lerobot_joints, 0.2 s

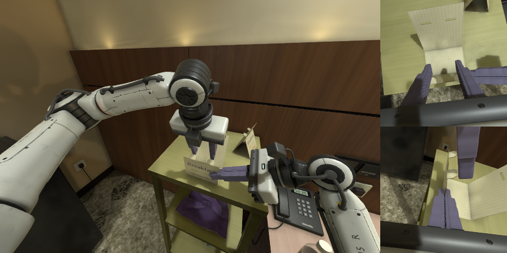R joints 40 3 -26 104 -114 88 -42, 448 104 54, 5 85 -52, 98 6 19, 0. L joints 102 40 -76 119 82 -102 -100, 464 151 114, 44 4 -90, 6 -100 -1, 49. Torso joints 206. Base. Camera 151 41 384, 79 40 -47, 45 -89 0
{"right_j1.pos": 39.8, "right_j2.pos": 3.4, "right_j3.pos": -26.4, "right_j4.pos": 104.4, "right_j5.pos": -113.6, "right_j6.pos": 88.4, "right_j7.pos": -42.3, "right_grip.pos": 0, "left_j1.pos": 101.7, "left_j2.pos": 40.0, "left_j3.pos": -75.8, "left_j4.pos": 118.7, "left_j5.pos": 82.4, "left_j6.pos": -101.6, "left_j7.pos": -100.4, "left_grip.pos": 38, "t1.pos": 206.1, "forward.pos": 0.0, "left.pos": 0.0, "turn_left.pos": 0.0}

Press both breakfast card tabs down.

{"right_j1.pos": 39.6, "right_j2.pos": 3.4, "right_j3.pos": -26.5, "right_j4.pos": 104.2, "right_j5.pos": -113.7, "right_j6.pos": 88.4, "right_j7.pos": -42.5, "right_grip.pos": 0, "left_j1.pos": 102.7, "left_j2.pos": 40.2, "left_j3.pos": -75.8, "left_j4.pos": 119.6, "left_j5.pos": 83.7, "left_j6.pos": -101.8, "left_j7.pos": -99.6, "left_grip.pos": 38, "t1.pos": 207.4, "forward.pos": 0.0, "left.pos": 0.0, "turn_left.pos": 0.0}
